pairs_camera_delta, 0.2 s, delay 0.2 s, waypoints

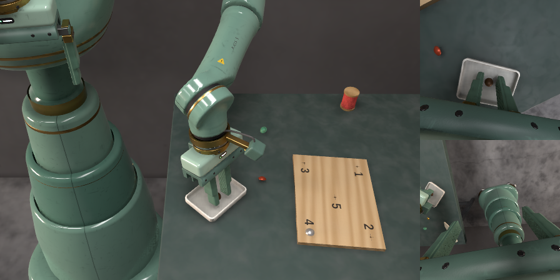R -256 -89 630, 0 71 71, -99 11 -12, 110. L 18 99 815, 13 78 62, -68 52 -52, 23. Camera 671, 0 -71 -71

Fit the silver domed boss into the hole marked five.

R: position x=+0 y=+1 z=-1 | L: position x=+0 y=-4 z=-5 grip=+8
